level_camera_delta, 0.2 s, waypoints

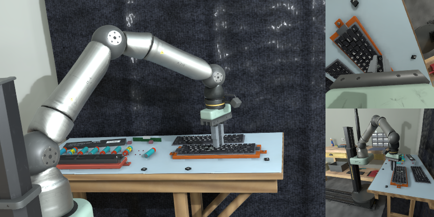R 134 493 1544, 0 100 0, -66 0 -75, 14. Camera 548, -2 23 97, 99 10 0

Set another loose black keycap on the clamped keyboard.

R494500519500542500497
